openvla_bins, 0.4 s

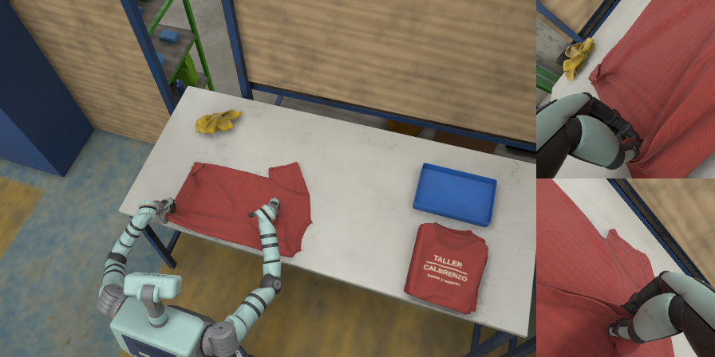R 32 144 2237, 13 43 89, 33 -87 37, 0, tips 13 32 106, 18 42 105, 3 40 105. L -452 151 2292, 9 50 86, -42 80 -42, 1, tips 15 -33 104, 18 -47 105, 4 -46 104. Base. Camera 2877, -9 -50 -86

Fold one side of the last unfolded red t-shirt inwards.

128 128 129 128 129 129 1 128 128 128 128 128 128 128 128 128 127 128 128 128 128 128 0 128 128 128 128 128 128 128 128 128 128 128 128
